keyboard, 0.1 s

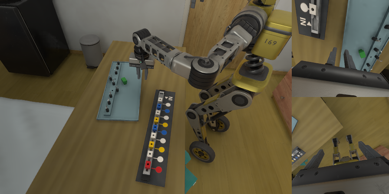R 286 341 1027, 0 100 0, 59 0 81, 110. L -11 558 656, 1 100 4, -99 0 16, 24. Base. Camera 641, 1 73 68, 100 -1 0

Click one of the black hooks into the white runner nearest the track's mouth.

L> a15 w19 i1
